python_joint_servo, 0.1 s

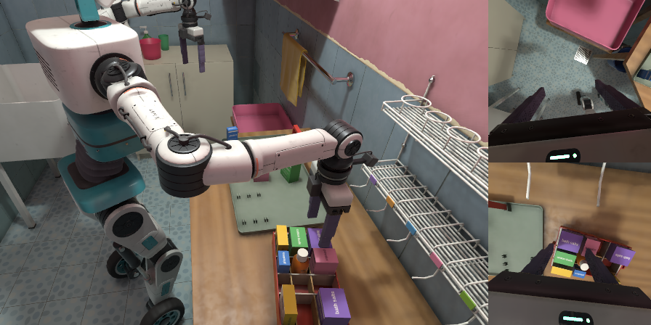R joints 105 101 -106 85 -93 88 17, 292 -653 125, 0 -1 -100, -55 -83 1, 81. L joints 96 44 -86 85 -86 98 -138, 521 257 226, 0 0 -100, 0 -100 0, 128. Torso joints 388. Base. Camera -160 -888 687, 52 60 -61, 76 -65 2
right.servo_j([1.826, 1.769, -1.857, 1.478, -1.623, 1.533, 0.303])
right.gripper.move(0.081)
left.servo_j([1.681, 0.761, -1.507, 1.485, -1.503, 1.717, -2.408])
left.gripper.move(0.128)
torso.move(0.388)
base.move(0.000, 0.000, 0.000)

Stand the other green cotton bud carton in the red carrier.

right.servo_j([1.826, 1.708, -1.878, 1.568, -1.607, 1.511, 0.407])
